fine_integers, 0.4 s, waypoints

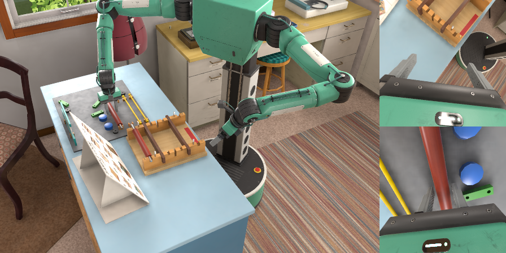R 495 -436 28, 0 0 -100, 86 -50 0, 38. L 562 244 237, -2 -53 -85, -100 4 1, 110. Base. Camera 1602 760 1267, -64 -41 -65, -54 84 0
49544,-43552,2846,-27210,-15654,-60,3789,56178,24424,23684,18676,-19358,5264,11000,0,0,0

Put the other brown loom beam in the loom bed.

49585,-43545,3270,-27215,-15652,-61,0,56175,24420,23680,18678,-19359,5257,11000,-4,0,0
